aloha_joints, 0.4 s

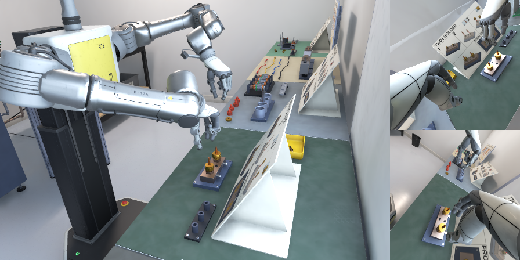R joints 84 60 -95 91 -50 42 125, 610 -118 163, 0 0 -100, 16 99 0, 49, tips 13 18 134, 26 84 135, 7 83 135, -11 43 71. L joints 82 69 -74 117 -112 61 -126, 566 154 212, 0 0 -100, -94 34 0, 11, tips 15 -32 134, 16 -70 136, 7 -47 80, -11 -43 71. Torso joints 708. Base. Camera 926 -837 589, -39 81 -44, 91 40 -7
[1.433, 1.211, -1.287, 2.050, -1.953, 1.063, -2.198, 0.10, 0.015, -0.032, 0.134, 0.016, -0.070, 0.136, 0.007, -0.047, 0.080, -0.011, -0.043, 0.071, 1.473, 1.053, -1.661, 1.580, -0.874, 0.725, 2.175, 0.48, 0.013, 0.018, 0.134, 0.026, 0.084, 0.135, 0.007, 0.083, 0.135, -0.011, 0.043, 0.071, 0.708, 0.000, 0.000, 0.000]

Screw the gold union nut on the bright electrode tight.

[1.433, 1.210, -1.287, 2.049, -1.953, 1.063, -2.199, 0.10, 0.015, -0.031, 0.134, 0.016, -0.070, 0.136, 0.007, -0.047, 0.080, -0.011, -0.043, 0.071, 1.471, 1.104, -1.588, 1.560, -0.793, 0.933, 1.966, 0.48, 0.014, 0.017, 0.134, 0.026, 0.083, 0.135, 0.007, 0.084, 0.135, -0.011, 0.043, 0.071, 0.708, 0.000, 0.000, 0.000]
